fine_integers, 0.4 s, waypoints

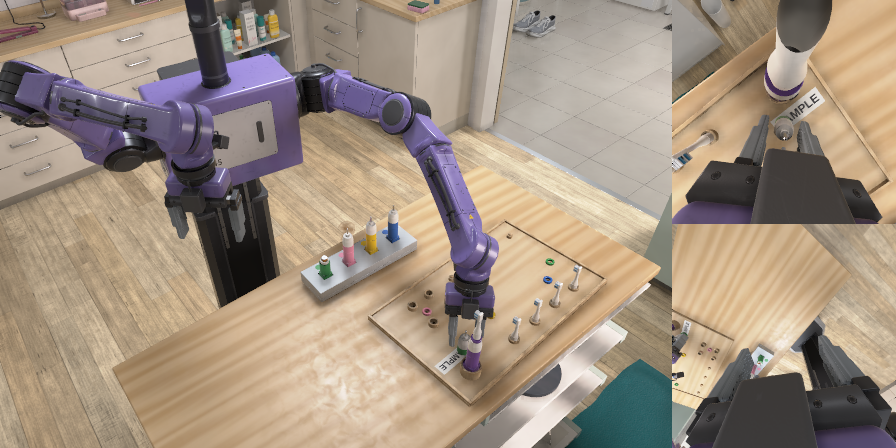R 475 -159 366, 0 0 -100, -57 -82 0, 94. L 703 260 44, 25 -18 -95, -58 -81 0, 42. Base. Camera 1244 -270 1004, -69 32 -65, 46 89 -5
47506,-15905,36618,29968,-9327,-48,9400,70315,26022,4422,28672,-9241,4528,4199,0,0,0

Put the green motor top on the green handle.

47497,-15885,36626,29990,-9253,-37,9400,70329,26012,4302,28650,-9343,4557,199,-2,-10,-7
